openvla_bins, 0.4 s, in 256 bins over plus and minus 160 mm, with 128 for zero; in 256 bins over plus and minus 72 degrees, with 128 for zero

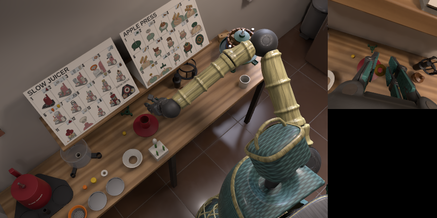R -63 -21 1546, -41 -8 91, 76 -58 29, 29. Base. Camera 2323, -5 -50 -87

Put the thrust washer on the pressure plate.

191 85 124 128 128 128 36 128 128 128
